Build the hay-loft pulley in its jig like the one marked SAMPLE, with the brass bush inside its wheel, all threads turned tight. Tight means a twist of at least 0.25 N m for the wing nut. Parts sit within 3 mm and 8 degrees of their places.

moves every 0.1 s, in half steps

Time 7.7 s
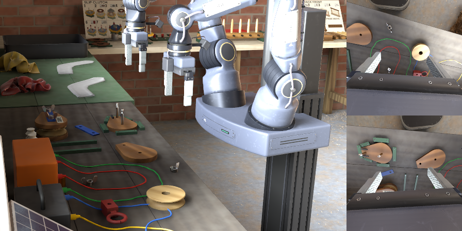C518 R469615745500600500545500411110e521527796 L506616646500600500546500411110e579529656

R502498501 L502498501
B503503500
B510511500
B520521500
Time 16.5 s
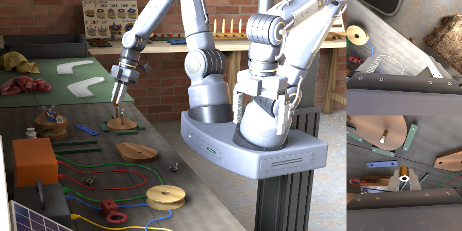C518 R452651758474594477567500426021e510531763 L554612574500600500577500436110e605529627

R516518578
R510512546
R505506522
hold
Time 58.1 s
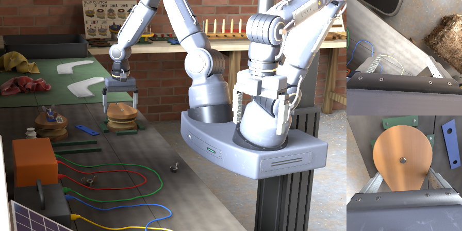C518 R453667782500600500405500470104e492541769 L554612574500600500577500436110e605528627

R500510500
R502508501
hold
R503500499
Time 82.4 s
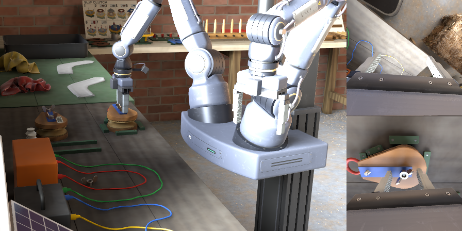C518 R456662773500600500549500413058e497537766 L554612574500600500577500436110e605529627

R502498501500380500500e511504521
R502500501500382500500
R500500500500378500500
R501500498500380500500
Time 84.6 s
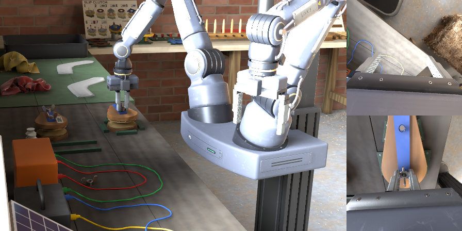C518 R456662773500600500597500524020e500539772 L554612574500600500577500436110e605529627

R502500501500622500500
R502500501500618500500
R502500501500622500500
R503500502500622500500
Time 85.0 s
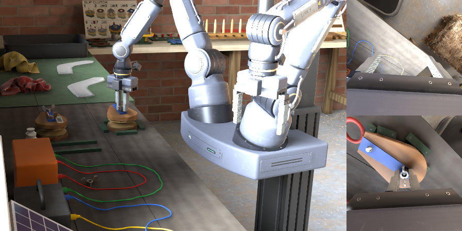C518 R456662773500600500580500440020e498538768 L554612574500600500577500436110e605529627

R504500500500624500500
R504500500500622500500e495496492
R504500500500618500500
R504500500500620500500
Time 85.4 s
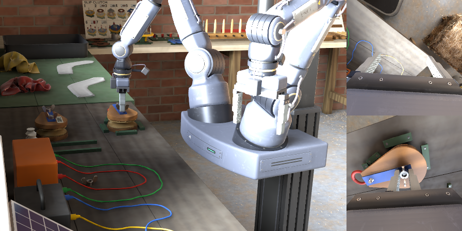C518 R456662773500600500502500400020e497537766 L554612574500600500577500436110e605528627

R503500499500620500500
R503500499500622500500
R503500499500622500500
R503500499500622500500
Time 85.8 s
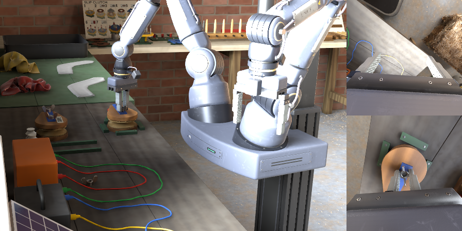C518 R456662773500600500423500436020e494536762 L554612574500600500577500436110e605528627

R503500499500620500500
R503500499500618500500
R503500499500618500500
R503500499500620500500
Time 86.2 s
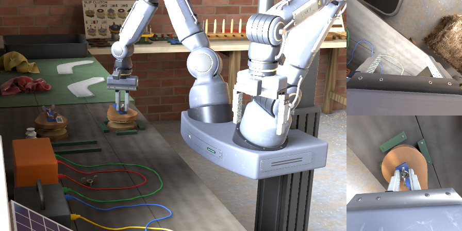C518 R456662773500600500402500520020e492536758 L554612574500600500577500436110e605528627

R503500499500622500500e492498483
R503500499500622500500
R501500498500622500500
R501500498500620500500
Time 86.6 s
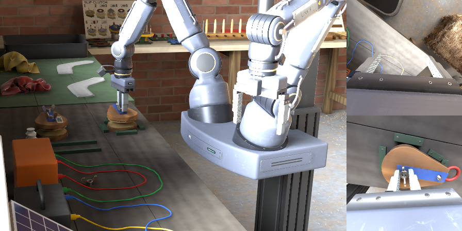C518 R456662773500600500455500589020e490536754 L554612574500600500577500436110e605529627

R501500498500620500500
R503500499500620500500
R503500499500612500538e472506455
R502498501500572500500
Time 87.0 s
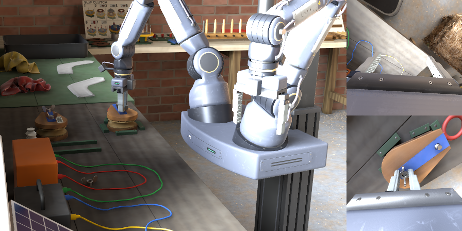C518 R456662773500600500539500592020e485536747 L554612574500600500577500436110e605529627

R500498500500528500500
hold
hold
R502500501
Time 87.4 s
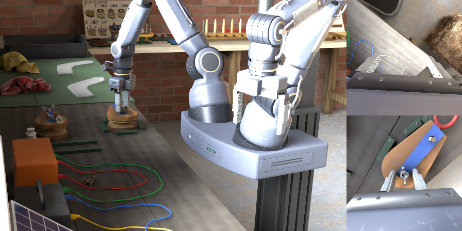C518 R456662773500600500550500587047e484537745 L554612574500600500577500436110e605529627

hold
hold
hold
hold
R502498501500450500500e499500497
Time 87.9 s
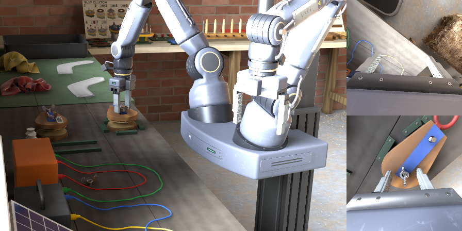C518 R456662773500600500547500588058e484537745 L554612574500600500577500436110e605529627

R502498501500400500500
R503500499500378500500
R502500501500378500500e524494538
R502498501500382500500
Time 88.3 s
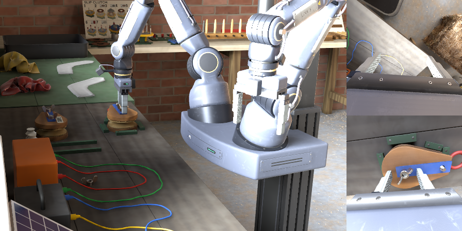C518 R456663773500600500461500592058e487536749 L554612574500600500577500436110e605529627

R502498501500380500500
R503498499500380500500
R500498500500380500500
R500498500500380500500
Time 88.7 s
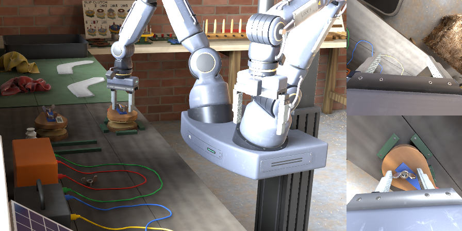C518 R456662773500600500404500527058e490536755 L554612574500600500577500436110e605529627

R502500501500380500500
R502500501500380500500
R502500501500378500500
R503498499498380499500
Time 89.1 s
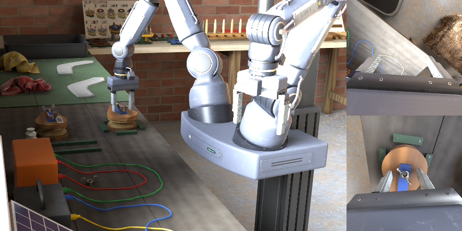C518 R456662773500600500419500441058e493536759 L554612574500600500577500436110e605529627

R501498498498382499500
R500500500500380500500
R502500501500378500500
R502498501500380500500
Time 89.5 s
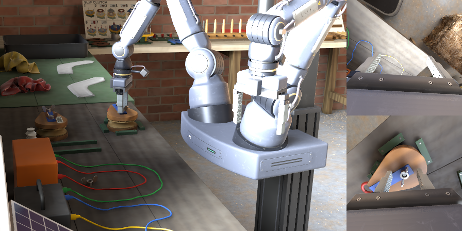C518 R456662773500600500494500400058e495537763 L554612574500600500577500436110e605529627

R500498500500378500500
R500500500500378500500
R503500499500382500500
R503498499500380500500e513504522
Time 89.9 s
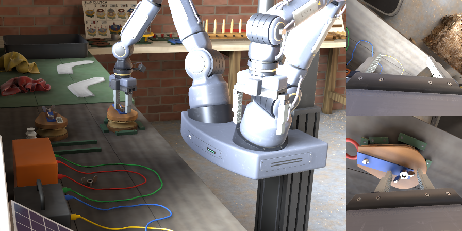C518 R456662773500600500575500434058e497537766 L554612574500600500577500436110e605529627

R502498501500382500500
R502500501500380500500
R500500500500380500500
R501500498500380500500
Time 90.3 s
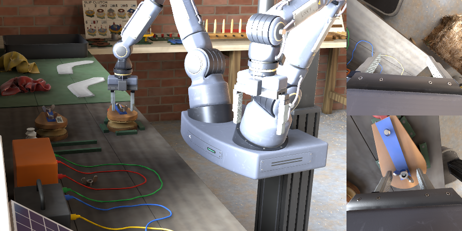C518 R456662774500600500599500517058e499538770 L554612574500600500577500436110e605528627

R500498500500378500500
R503498499500378500500
R502500501500390500460
R502500501500430500460
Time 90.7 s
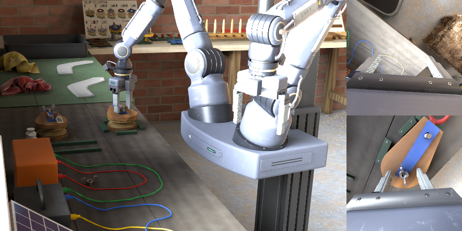C518 R456663774500600500554499584058e501539773 L554612574500600500577500436110e605528627

R500498500499476502460
R501498498499498502460
R502500501500500500462
R502500501
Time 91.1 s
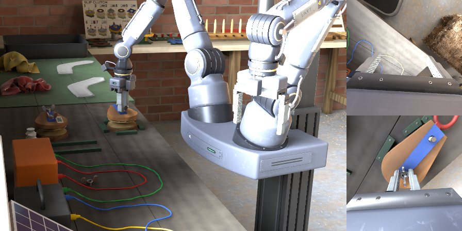C518 R456662773500600500549500587020e501539774 L554612574500600500577500436110e605528627

hold
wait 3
R502500501500550500500
R502500501500600500500
R502500501500622500500
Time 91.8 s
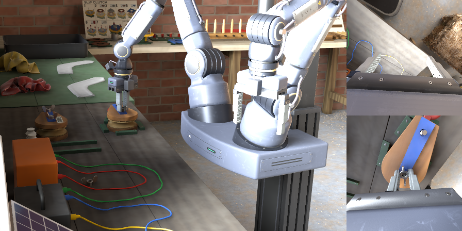C518 R456662773500600500576500565020e500539772 L554612574500600500577500436110e605528627

R502500501500624500500
R502500501500622500500
R502500501500624500500
R503500502500620500500
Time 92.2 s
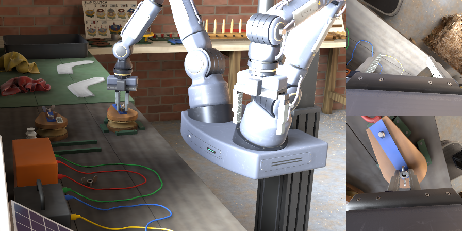C518 R456662773500600500598500480020e498538769 L554612574500600500577500436110e605528627

R503500502500622500500
R503500502500620500500e496498491
R503500502500622500500
R503500502500622500500
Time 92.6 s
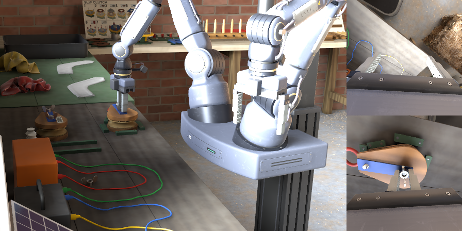C518 R456662773500600500545500411020e496537766 L554612574500600500577500436110e605529627

R504500500500620500500
R503500499500624500500
R503500499500622500500
R503500499500620500500
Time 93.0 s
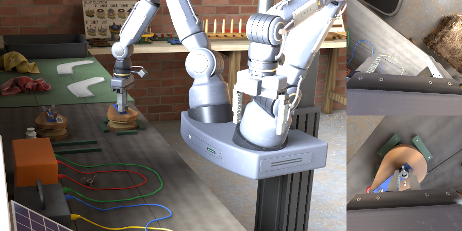C518 R456663774500600500458500409020e494537762 L554612574500600500577500436110e605529627

R503500499500620500500
R503500499500620500500
R503500499500620500500
R503500499500620500500
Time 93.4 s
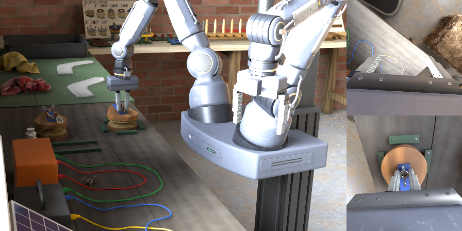C518 R456663774500600500406500465020e492536758 L554612574500600500577500436110e605529627

R501500498500622500500
R501500498500622500500
R501500498500622500500
R501500498500620500500e488500481
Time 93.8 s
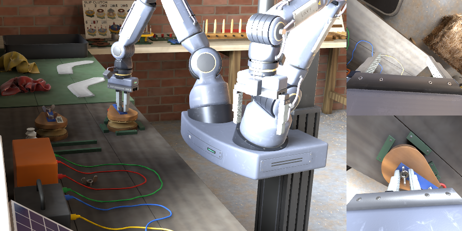C518 R456663774500600500414500551020e489536753 L554612574500600500577500436110e605529627

R501500498500622500500
R501500498500620500500
R500500500500622500500
R500500500500618500500
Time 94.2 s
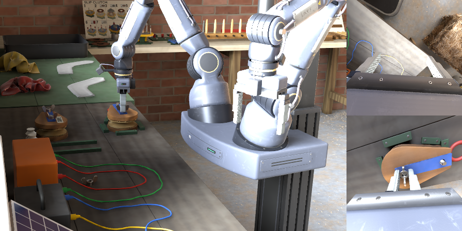C518 R456663773500600500499500600020e486536748 L554612574500600500577500436110e605529627

R500500500500610500538e474508458
R500500500500570500500
R500498500500524500500
hold
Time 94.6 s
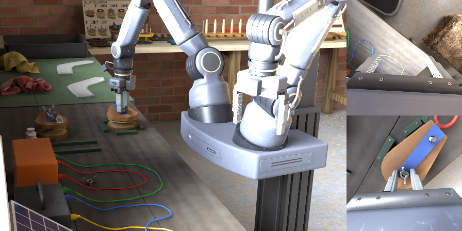C518 R456663773500600500550500587035e482537742 L554612574500600500577500436110e605529627

R502500501
hold
hold
hold
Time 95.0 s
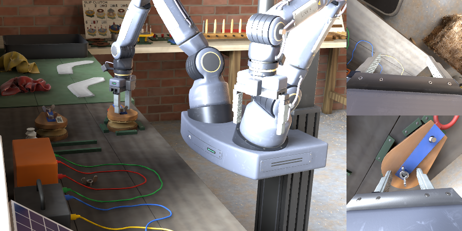C518 R456663773500600500550500587058e482537742 L554612574500600500577500436110e605529627

R502498501500450500500
R503498499500400500500
R503500502500380500500
R502500501500380500500
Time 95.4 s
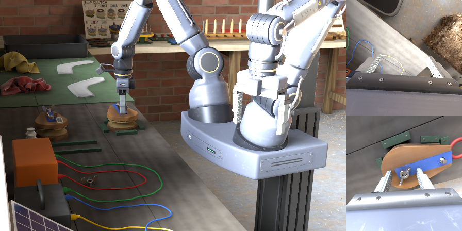C518 R456663773500600500482500598058e485537747 L554612574500600500577500436110e605529627

R502498501500382500500
R502498501500382500500
R502498501500382500500
R500500500499382502500
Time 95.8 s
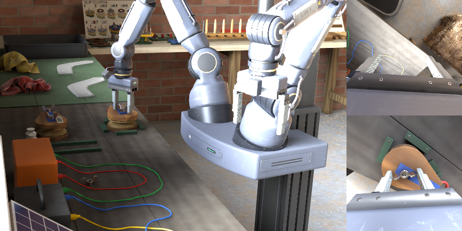C518 R456663774500600500412500548058e489536753 L554612574500600500577500436110e605529627

R501500498499382502500
R503498499500380500500
R502498501500378500500
R502500501500380500500
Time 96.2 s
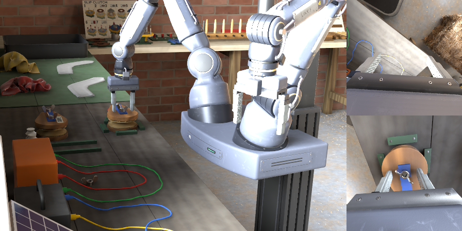C518 R456663774500600500408500462058e492536758 L554612574500600500577500436110e605529627

R500500500500380500500
R501498498500378500500
R502498501500382500500
R502500501500382500500
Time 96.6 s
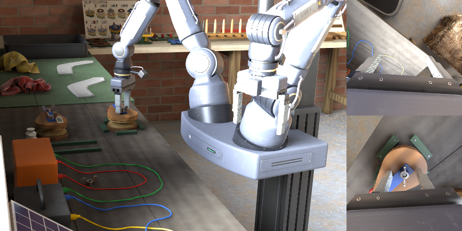C518 R456663774500600500473500404058e494536762 L554612574500600500577500436110e605529627

R502500501500378500500
R503498499500380500500
R501498498500380500500
R500500500500382500500
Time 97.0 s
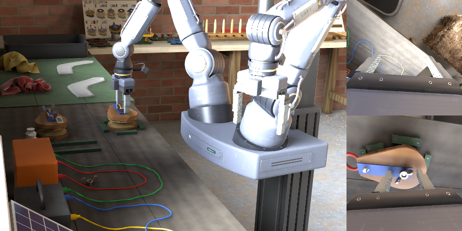C518 R456663773500600500559500419058e496537765 L554612574500600500577500436110e605529627

R502500501500380500500
R502498501500380500500
R501498498500378500500e514504520
R500500500500380500500
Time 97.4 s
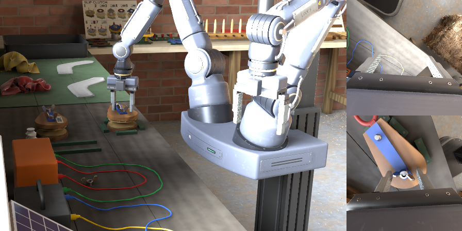C518 R456663773500600500600500496058e498538769 L554612574500600500577500436110e605529627

R502500501500380500500
R502498501499382502500
R503498499499378502500
R503500499500386500460
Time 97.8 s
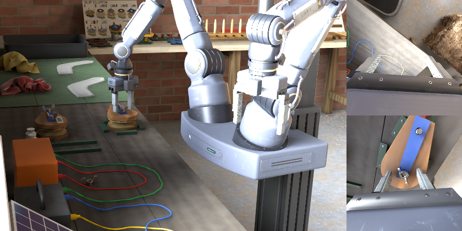C518 R456663773500600500567500574058e500539772 L554612574500600500577500436110e605529627

R500500500500430500460
R500500500500474500460
hold
hold
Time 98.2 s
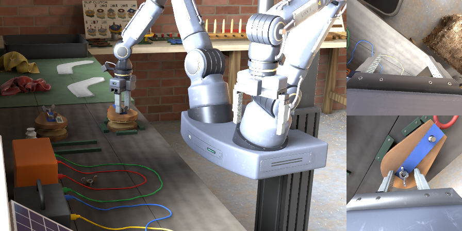C518 R456663773500600500550500587040e500540773 L554612574500600500577500436110e605529627

R500498500500500500460
R500498500500500500468
hold
hold
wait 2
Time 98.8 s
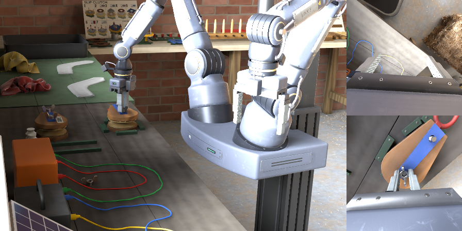C518 R456663773500600500550500587020e500540773 L554612574500600500577500436110e605529627

R502498501502550501500
R502498501502600501500
R502498501500618500500
R502498501500618500500
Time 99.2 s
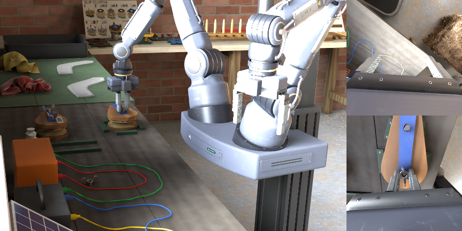C518 R456663773500600500594500535020e499539771 L554612574500600500577500436110e605529627

R502498501500622500500
R502498501500620500500
R502498501500622500500
R503498502500620500500
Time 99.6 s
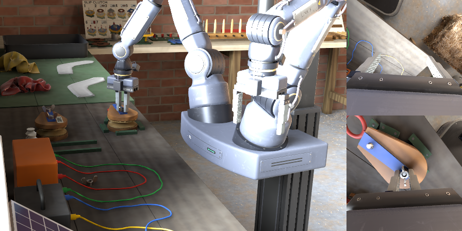C518 R456663773500600500586500448020e497538767 L554612574500600500577500436110e605529627

R503498502500620500500
R503498502500620500500
R503498499500620500500
R503498499500620500500
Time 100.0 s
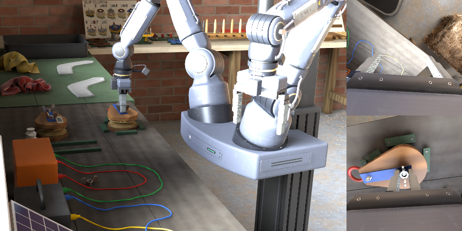C518 R456663773500600500524500403020e495537764 L554612574500600500577500436110e605529627

R503498499500620500500e495498490
R503498499500620500500
R503498499500618500500
R503498499500622500500
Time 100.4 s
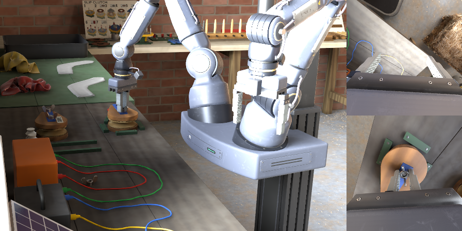C518 R456663774500600500439500421020e493537761 L554612574500600500577500436110e605529627

R504498498500618500500
R504498498500622500500
R504498498500622500500
R502498497500622500500
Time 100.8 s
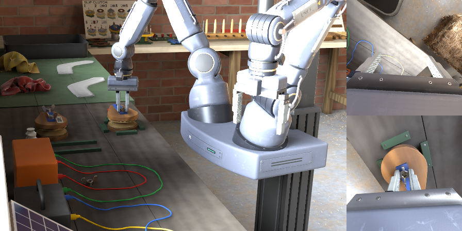C518 R456663774500600500400500509020e491536757 L554612574500600500577500436110e605529627

R501498498500622500500
R501498498499622502500
R501498498499622502500
R501498498500620500500
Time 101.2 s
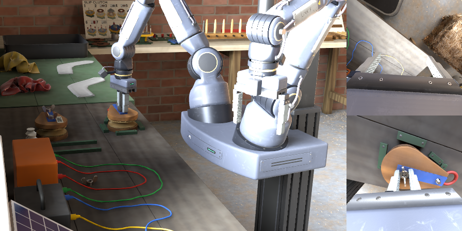C518 R456663774500600500445500584020e487536751 L554612574500600500577500436110e605529627

R501498498500620500500
R501498498500620500500e483504473
R500498500500620500500
R500498500500610500538
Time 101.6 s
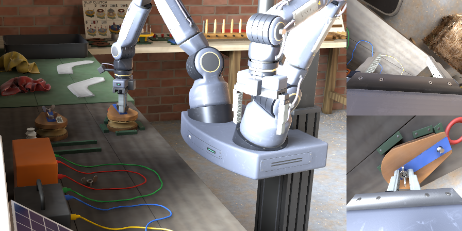C518 R456663773500600500531500595020e483537744 L554612574500600500577500436110e605529627

R500498500500568500500
R502498501500526500500e491504485
hold
hold
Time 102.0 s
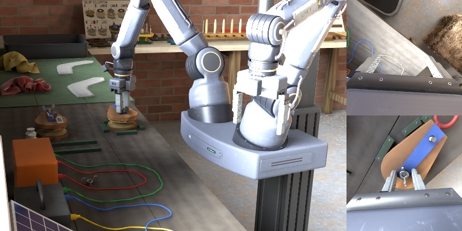C518 R456663773500600500550500587042e481538741 L554612574500600500577500436110e605528627

hold
hold
hold
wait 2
R502500501500450500500
